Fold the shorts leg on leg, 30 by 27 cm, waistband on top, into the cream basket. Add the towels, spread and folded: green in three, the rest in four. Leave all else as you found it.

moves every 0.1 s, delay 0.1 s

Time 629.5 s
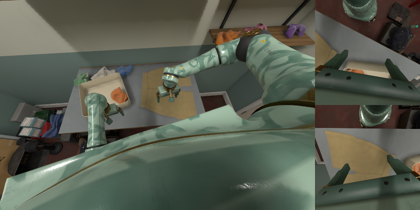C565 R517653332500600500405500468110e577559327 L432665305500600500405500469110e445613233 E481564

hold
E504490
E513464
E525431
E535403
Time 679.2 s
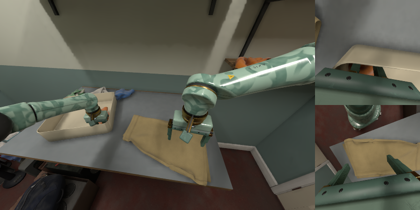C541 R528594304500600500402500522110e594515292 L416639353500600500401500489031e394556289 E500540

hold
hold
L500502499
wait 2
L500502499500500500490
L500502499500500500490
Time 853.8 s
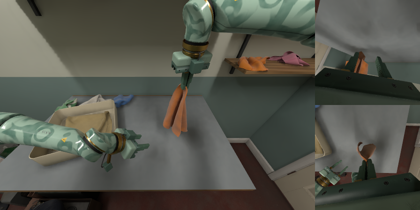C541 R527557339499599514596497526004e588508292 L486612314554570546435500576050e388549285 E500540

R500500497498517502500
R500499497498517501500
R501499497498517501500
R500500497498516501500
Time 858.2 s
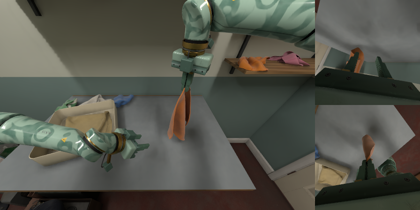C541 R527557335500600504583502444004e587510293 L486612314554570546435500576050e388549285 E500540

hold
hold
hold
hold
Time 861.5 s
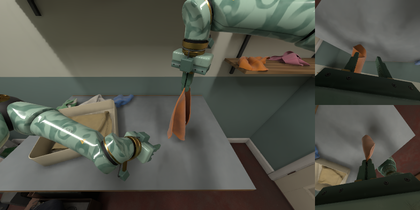C541 R527557335500600504583502444004e587510293 L499607311543571555421500562050e407550298 E500540

L529496504501486500500
L524503514501491500500
L518509523500495500500e519503503
L511510524
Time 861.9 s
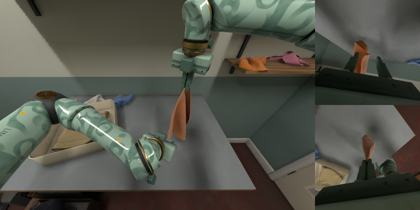C541 R527557335500600504583502444004e587510293 L512606313532571563411500545050e428553305 E500540

L505508519500499500500
L501504510
hold
hold
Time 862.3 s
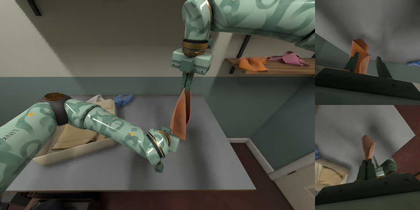C541 R527557335500600504583502444004e587510293 L515610321530571564409500542050e430554305 E500540

hold
L500500500
hold
hold
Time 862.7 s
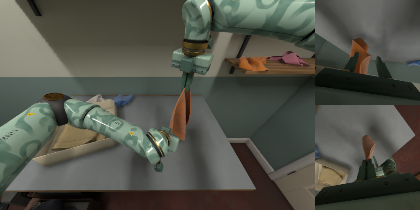C541 R527557335500600504583502444004e587510293 L515610321530571564409500542050e430554305 E500540

hold
L500499499500500500460
L500499499500500500460
L500500500500500500468
L500500500
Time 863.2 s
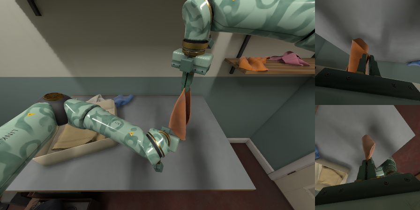C541 R527557335500600504583502444004e587510293 L515609321530571564409500543003e430554305 E500540

hold
hold
hold
hold
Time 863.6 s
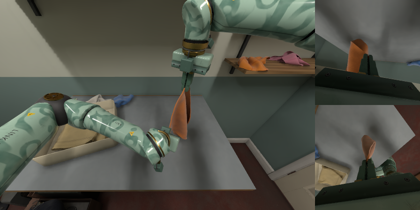C541 R527557335500600504583502444004e587510293 L515610321530571564409500543003e430554305 E500540

hold
hold
hold
hold
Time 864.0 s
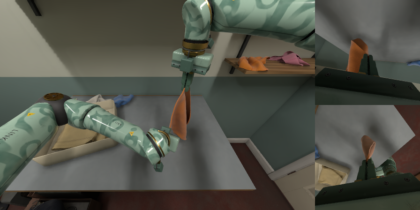C541 R527557335500600504583502444004e587510293 L515610321530571564410500543003e430554305 E500540

hold
hold
R501500500500503501500 L494497501499504502500
R502500502500506502500 L486494503498507503500
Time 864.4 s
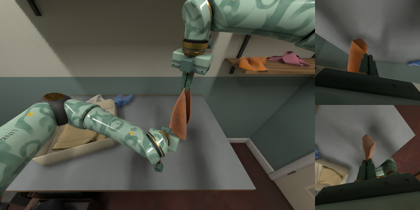C541 R527557335500600504583503444004e587510293 L515610321530571563410500543003e430554305 E500540

R502501504500509503500 L480491505496510505500
R502503506499511503500 L476489508495513507500
R503504507499511503500 L476488510494515507500
R503504508500511503500 L477487511494515507500
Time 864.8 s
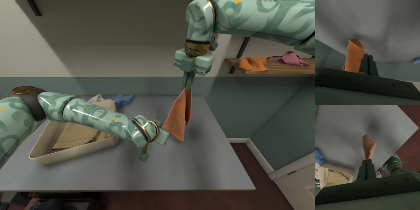C541 R528558337496600503574505433004e589511294 L506606324533578553419495558003e419548303 E500540

R504505508500512504500 L480485512494514508500
R504506509500512504500 L482484513495514508500
R505506511501511506500 L483482515497514509500
R504507512502511507500 L482481517499514511500
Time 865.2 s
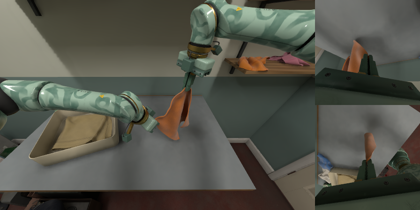C541 R530561342491599504561509421004e590515294 L497600330534586539433492574003e408539299 E500540

R505508513502511507500 L483479519500513512500
R505509514502511507500 L484478520500513511500
R505509515502511507500 L486479521500513511500
R505510516502511508500 L487480522500513512500
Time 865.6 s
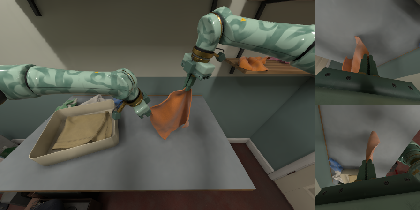C541 R532565348481598509546517413004e595520295 L489590339526591533451483586003e407531297 E500540

R505511516503511509500 L489482523501512512500
R504511516504511509500 L491483525503511513500
R503511517505510510500 L492485526504511513500
R503512518505511511500 L492485527505511513500
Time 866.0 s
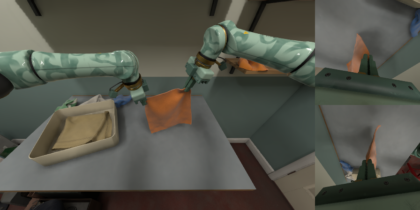C541 R534570355471594517529525408004e599528295 L485583349514594531471474592003e412527298 E500540

R502513518506511512500 L493486528506510513500
R502512517506510512500 L494488527506509512500
R502510513504508509500 L496491521505508510500
R501506509503505506500 L498494513503505507500
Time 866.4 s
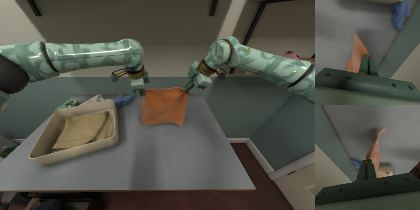C541 R535575363459587529509535407004e604537294 L482577361502593536491465593003e419525300 E500540

R500502505502503503500 L498497506502502503500
R500500501
hold
hold
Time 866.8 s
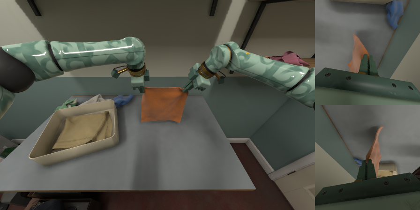C541 R535576365457584532504537407004e605540293 L481576364499593538495462593003e422524301 E500540

hold
hold
hold
hold
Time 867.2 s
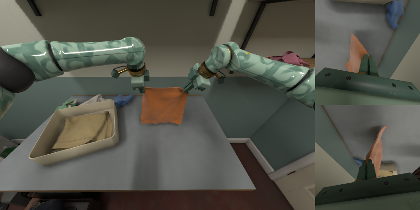C541 R535577365457585532504537407004e605540293 L481576364499593538495462593003e422524301 E500540

hold
hold
hold
hold
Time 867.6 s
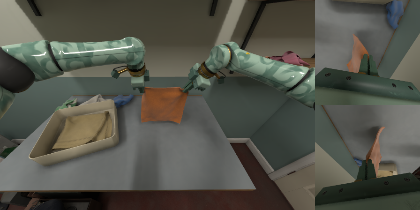C541 R535576365457585532505537407004e605540293 L481576364499593538495462593003e422524301 E500540

hold
hold
hold
hold
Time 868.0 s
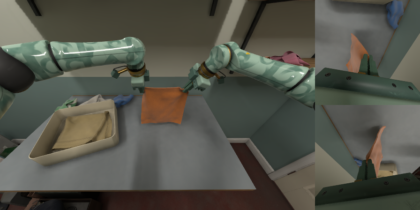C541 R535576365457585532505537407004e605540293 L481576364499593538495462593003e422524301 E500540

hold
hold
hold
hold
